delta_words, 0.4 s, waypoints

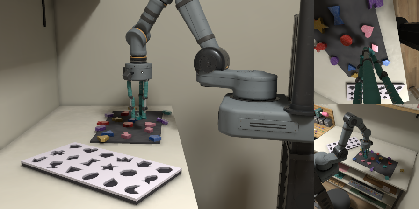R -69 299 1253, 0 100 1, 95 -1 30, 32. Base. Camera 1197, 0 20 98, 100 0 0

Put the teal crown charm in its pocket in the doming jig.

R left 13 down 3 near 151 cw 13 close 9 B500500500
